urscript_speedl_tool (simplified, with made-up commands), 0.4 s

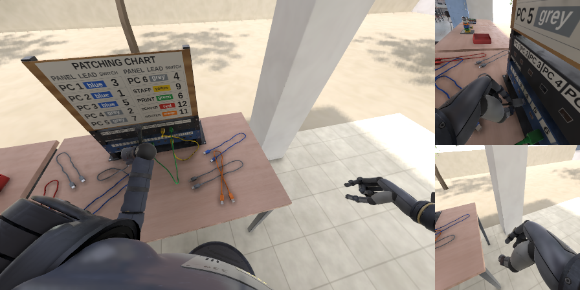R 443 469 196, -58 77 29, 45 0 90, 17, tips 15 25 124, 15 69 126, 6 43 74, -10 40 66, -22 39 60. L -408 581 450, -15 76 64, 97 0 23, 1, tips 15 -35 124, 16 -58 126, 7 -43 74, -10 -40 66, -21 -39 59. Base. Head 18 50. Camera 1461, 0 76 65, 100 0 0

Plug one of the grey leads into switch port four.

right: speedl(in_tool([0.000, 0.000, 0.000, 0.00, 0.00, 0.00]), a=5)
right: rq_move(211)
right: set_thumb([0.000, 0.000, 0.000])
right: set_index([0.000, 0.000, 0.000])
right: set_middle([0.000, 0.000, 0.000])
right: set_ring([0.000, 0.000, 0.000])
right: set_little([0.000, 0.000, 0.000])
left: speedl(in_tool([0.006, 0.003, 0.005, 0.00, 0.00, 0.00]), a=5)
left: rq_move(255)
left: set_thumb([0.003, -0.028, -0.009])
left: set_index([0.004, 0.028, -0.011])
left: set_middle([0.000, 0.000, -0.005])
left: set_ring([0.000, 0.000, -0.004])
left: set_little([-0.001, 0.000, -0.004])
set_base([0.000, 0.000, 0.000])
set_head([0.00, 0.00])
